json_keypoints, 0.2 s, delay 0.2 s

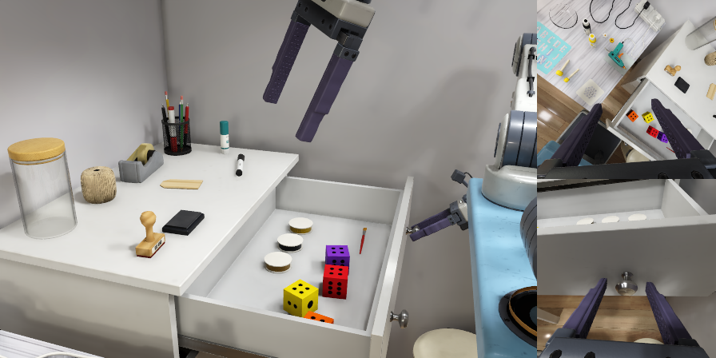R 454 -420 52, 82 10 -56, 0 -98 -18, 63. L 601 194 489, 39 1 -92, 67 -69 27, 80. Camera 443 724 622, 31 -88 -37, -95 -33 0
{"right": {"points": [355.1, -432.5, 119.7, 453.5, -379.5, 59.5, 453.6, -460.9, 44.9]}, "left": {"points": [554.5, 193.1, 599.5, 634.6, 159.7, 502.8, 568.1, 229.2, 475.4]}}

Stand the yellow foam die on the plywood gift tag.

{"right": {"points": [331.4, -433.2, 156.5, 429.5, -381.1, 95.2, 429.4, -462.7, 81.5]}, "left": {"points": [554.5, 192.8, 599.5, 634.7, 159.5, 502.7, 568.1, 229.0, 475.4]}}
